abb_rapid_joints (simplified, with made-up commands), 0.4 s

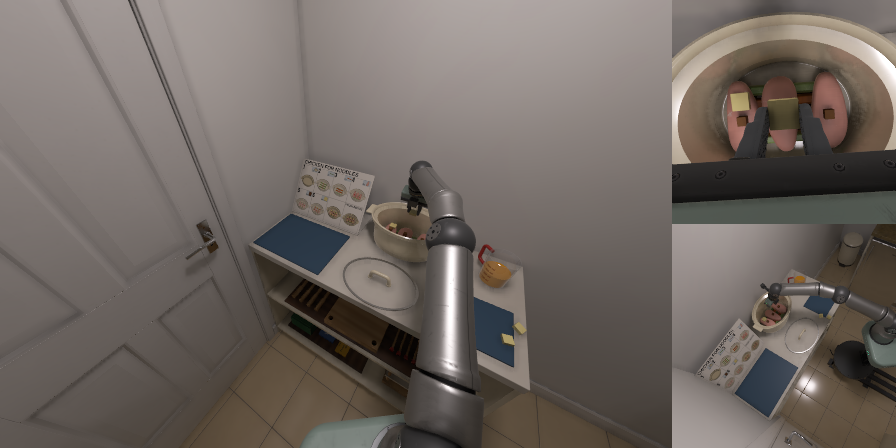R joints 27 64 31 36 -37 67 -150, 782 -261 188, 27 -19 -94, -60 -80 -1, 29. Torso joints 566. Base. Head -5 38. Camera 19 142 740, 78 -7 -62, -9 -100 0
MoveAbsJ [26.8,64.5,31.2,35.6,-37.2,67.0,-149.5], v10, fine, tool0;
g_MoveTo 29.4;
Set_torso [565.8];
Set_base [0.0,0.0,0.0];
Set_head [-5.0,38.1];

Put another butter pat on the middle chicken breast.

MoveAbsJ [23.8,69.0,31.0,26.0,-37.4,70.2,-152.4], v100, fine, tool0;
g_MoveTo 26.3;
Set_head [-4.9,37.9];
